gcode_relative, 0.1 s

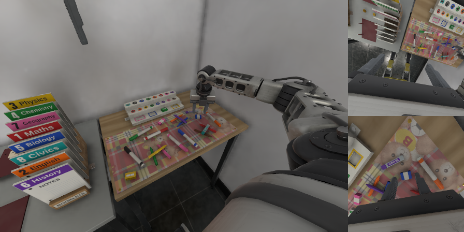R 465 -468 47, 11 -9 -99, -63 -78 0, 46. L 433 -11 420, 0 0 -100, 0 -100 0, 110. Base. Head -36 40. Camera 109 -49 460, 62 -45 -64, -58 -81 0

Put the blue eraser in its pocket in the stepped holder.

T1 G91 G1 X0.6 Y0.0 Z-6.2 A0.0 B0.0 C0.0 S46.2
